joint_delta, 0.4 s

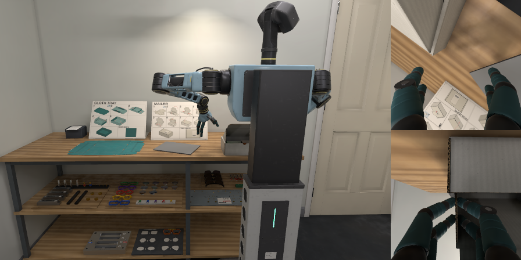R joints 72 34 -130 124 -14 -92 32, 436 -119 110, 90 0 -44, 0 100 -1, 0, tips 18 -6 130, 19 7 130, -19 7 131, -19 -6 131. L joints 87 61 -108 111 67 -47 -1, 512 207 142, 39 -23 -89, -43 81 -39, 112, tips 18 66 131, 19 -66 131, -19 -66 131, -19 66 131. Torso joints 791. Base. Camera -988 345 514, 97 -4 -25, -4 -100 1

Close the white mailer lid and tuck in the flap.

R500500501500501501500501t500513494i500481489m500478487r500521488 L485448544367752461434500t500500500i500501500m500499500r500501500 B500500500
